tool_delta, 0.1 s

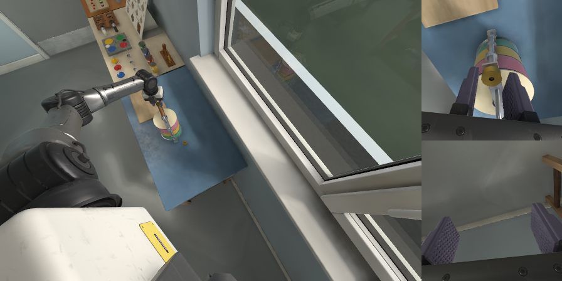R -247 835 -445, 0 100 0, -32 0 95, 94. L -289 783 528, 0 100 0, 100 0 3, 33. Base. Head 46 69. Camera 1001, 0 93 36, 100 0 0

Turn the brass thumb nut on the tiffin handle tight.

R500500500 L500500496500500453500 B500500500
